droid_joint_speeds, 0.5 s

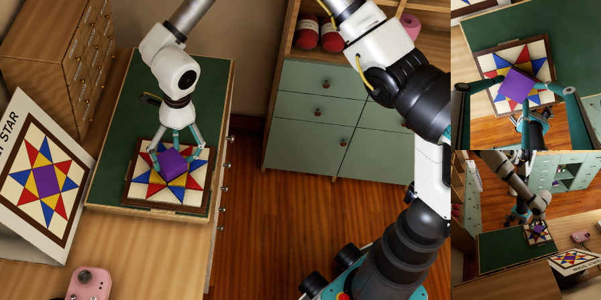R joints -2 120 -26 106 -65 54 1, 384 -501 101, 0 0 -100, -100 -1 0, 60, tips 0 -60 200, 21 13 200, -22 12 200. Torso joints 309. Base. Camera 855 156 1165, -43 -44 -79, -77 63 6

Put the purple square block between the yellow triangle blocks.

[-0.08, -0.04, 0.03, -0.01, -0.05, -0.05, 0.03, 0.74, 0.000, 0.000, 0.000, 0.000, 0.000, 0.000, 0.000, 0.000, 0.000, 0.000, 0.000, 0.000, 0.000]
